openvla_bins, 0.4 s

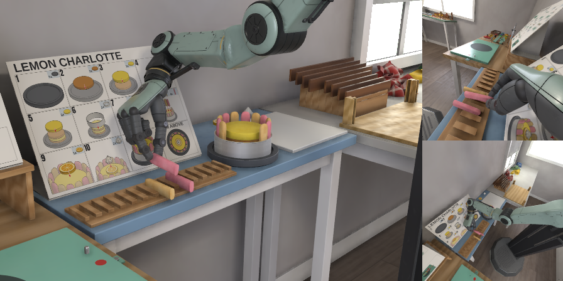R -128 25 1206, 21 98 -2, -74 14 -66, 0, tips 19 44 149, 22 69 150, 8 53 78, -13 50 69. Base. Camera 486, 2 -95 -32

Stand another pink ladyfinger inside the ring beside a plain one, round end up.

150 101 144 146 95 200 1 128 128 128 128 128 128 128 129 127 128 130 127 128 128 128
